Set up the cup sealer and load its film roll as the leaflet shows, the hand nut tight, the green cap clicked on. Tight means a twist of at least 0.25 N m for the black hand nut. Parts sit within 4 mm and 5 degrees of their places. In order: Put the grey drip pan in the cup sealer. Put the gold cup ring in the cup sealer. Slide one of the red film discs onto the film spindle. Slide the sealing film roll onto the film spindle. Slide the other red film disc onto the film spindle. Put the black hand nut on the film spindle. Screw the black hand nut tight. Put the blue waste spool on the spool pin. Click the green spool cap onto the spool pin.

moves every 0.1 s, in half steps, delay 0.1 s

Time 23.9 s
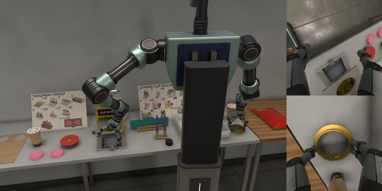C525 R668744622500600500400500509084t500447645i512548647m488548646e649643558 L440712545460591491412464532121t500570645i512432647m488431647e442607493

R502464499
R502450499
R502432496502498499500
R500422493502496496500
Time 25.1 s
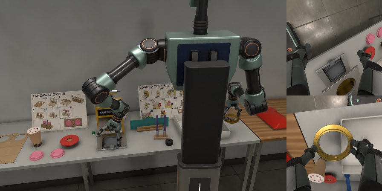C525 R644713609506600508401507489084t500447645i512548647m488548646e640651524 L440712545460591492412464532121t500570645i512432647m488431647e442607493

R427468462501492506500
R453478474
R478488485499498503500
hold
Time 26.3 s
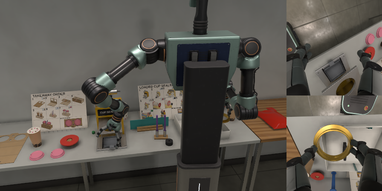C525 R628708601502600508401503484084t500447645i512548647m488548646e628652517 L439712544460591491412464532121t500570645i512432647m488431647e441607493

B492524501
B490529501
B488535501
B487539501
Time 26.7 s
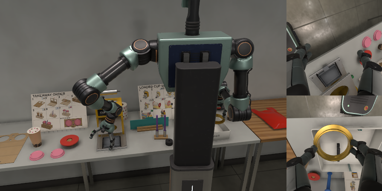C525 R617708597502600508401503484084t500447645i512548647m488548646e619652514 L427712540460591491412464532121t500570645i512432647m488431647e431607489

B486544501
B484549501
B482552501
B481557501
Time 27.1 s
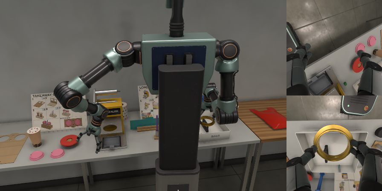C525 R597708591502600508401503484084t500447645i512548647m488548646e600652508 L408712534460591491412464531121t500570645i512432647m488431647e413607483

B480561501
B479564501
L499500498 B478566502
B477568502
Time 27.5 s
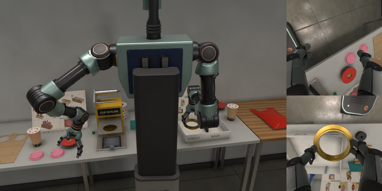C525 R570707583502600508401503484084t500447645i512548647m488548646e574652500 L381712524460591491412464531121t500570645i512432647m488431647e387607474

B476570502
B476570501
B477570501
B477569501
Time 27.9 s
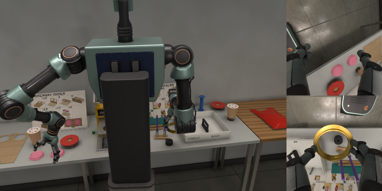C525 R540707572502600508402503483084t500447645i512548647m488548646e544652490 L351712513460591491412464531121t500570645i512432647m488431647e357607463

B476571502
B476570502
B478565501
B479564501
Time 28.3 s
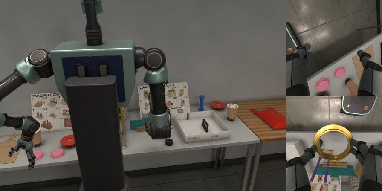C525 R509707563502600508402504483084t500447645i512548647m488548646e515652480 L321712502460591491412464530121t500570645i512432647m488431647e328607452

B479563501
B480560502
B481556501
B483552501
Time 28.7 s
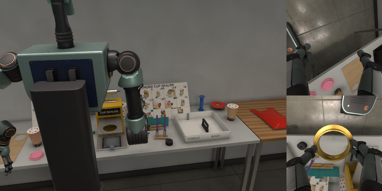C525 R480707553502600508402504482084t500447645i512548647m488548646e482652469 L292712492460591491411464530121t500570645i512432647m488431647e296607440

B484548501
B486543501
R505500501 B487538501
B489532501
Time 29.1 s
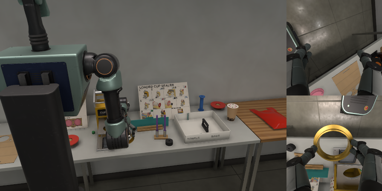C525 R462707547502600508402504482084t500447645i512548647m488548646e467652464 L275712485460591491411464530121t500570645i512432647m488431647e280607435

B491526501
B493520500
B495515500
B497510500
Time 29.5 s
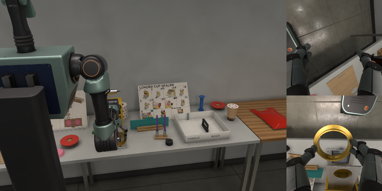C525 R452707543502600508402504482084t500447645i512548647m488548646e456652460 L264712481460591491411464530121t500570645i512432647m488431647e269607430

hold
hold
hold
hold
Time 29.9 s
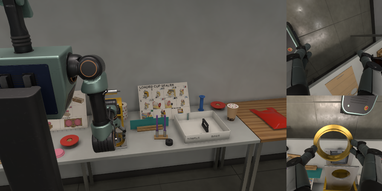C525 R450707543502600508402503482084t500447645i512548647m488548646e453652459 L263712481460591491411464530121t500570645i512432647m488431647e266607429

hold
hold
R486496513498500501500
R475494533497502502500
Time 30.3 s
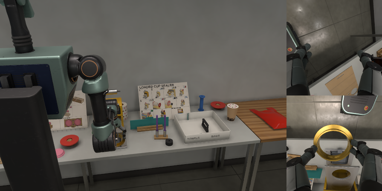C525 R450707543502600508402503482084t500447645i512548647m488548646e453652459 L263712481460591491411464530121t500570645i512432647m488431647e266607430

R470494564495502503500
R471492589494500501500
R475486603496498500500
R477480606497498502500
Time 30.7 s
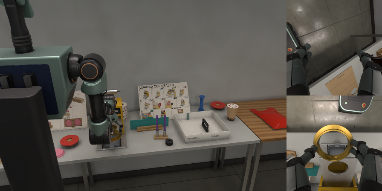C525 R443706561501600503402501482084t500447645i512548647m488548646e445652480 L263712481460591491411464530121t500570645i512432647m488431647e266607430

R479474610497498502500
R479472603498496501500
R479478591498496501500
R483492570
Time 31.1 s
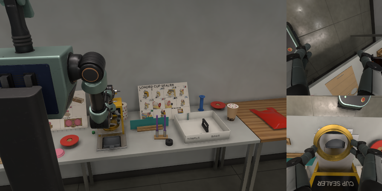C525 R438701581500600501402500480084t500447645i512548647m488548646e442648499 L263712481460591490411464530121t500570645i512432647m488431647e266607430

R490506543500498500500
R496516521
R500512504
hold
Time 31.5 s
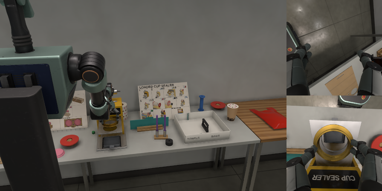C525 R436704590500600500402500479084t500447645i512548647m488548646e441642510 L263712481460591490411464530121t500570645i512432647m488431647e266607430

R502498496
hold
hold
R502498499
hold
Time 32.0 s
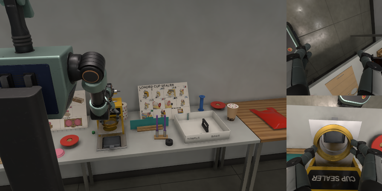C525 R436704590500600500402500479084t500447645i512548647m488548646e441642510 L263712481460591490411464530121t500570645i512432647m488431647e266607430

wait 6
R501512497
R498528497497500499500
R498532497
R498524497
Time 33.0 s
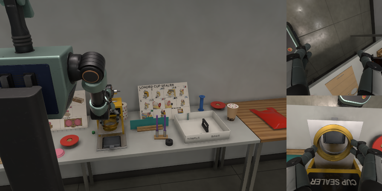C525 R436708590500600499402500479084t500447645i512548647m488548646e440641511 L263712481460591491411464530121t500570645i512432647m488431647e266607430

R501520497
R501516497
hold
hold
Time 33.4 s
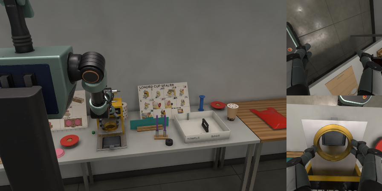C525 R436712589500600499402500479084t500447645i512548647m488548646e440641512 L263712481460591490411464530121t500570645i512432647m488431647e266607430

hold
R502502499t500528498i500479498m500479498 L510506513507498496500t500504500i500495500m500496500
Rt500509500i500493500m500493500 L522516529514494492500t500505500i500494500m500495500
Rt500499500i500501500m500501500 L534526550522492487500
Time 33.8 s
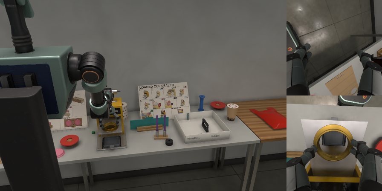C525 R435712590500600499402500479084t500447645i512548647m488548646e441641512 L263713482461592492411465528124t500571645i512430647m488430647e267608429

R502498496t500498500i500502500m500502500 L542532568530490485500i500499500m500498500
Rt500497500i500503500m500503500 L548530578534490483500
R502496499t500497500i500504500m500504500 L553528583534490483500
R502494499t500490500i500512500m500512500 L555522586534490483500
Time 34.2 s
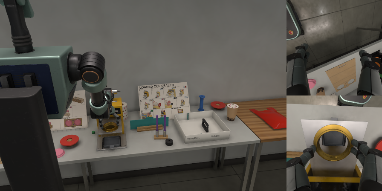C525 R436712589500600499402500479090t500444645i512551647m488551646e441641511 L272720496472596508406471515126t500575645i512426647m488426647e275618428

R501492497t500493500i500510500 L556516588536490482500
R501484497m500507500 L553510583532492484500
R501472497 L549506576529494486500
R507454496 L537502555522496490500
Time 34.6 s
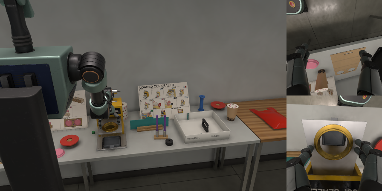C525 R435711589500600499402500479108t500436645i512561647m488562647e440641511 L283724516482594530402481502126t500575645i512426647m488426647e287630429

R516442491503502498500t500501500 L524498537515496494500
R533446481510504497500 L513498518
R550462466514504496500 L505498504503500498500
R560476456518504494500
